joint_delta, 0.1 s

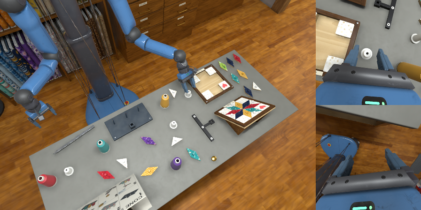R joints 38 -10 117 1 -103 122, 324 -402 981, 7 -3 -100, 34 -94 5, 94. L joints 28 12 82 15 -61 154, 591 429 966, 59 5 -81, 9 -100 0, 54. Torso joints 845. Base. Camera 1042 -123 2005, -39 27 -88, 54 84 1

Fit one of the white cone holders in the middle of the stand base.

R500500500500500500500 L500501493500506499500 B500500500
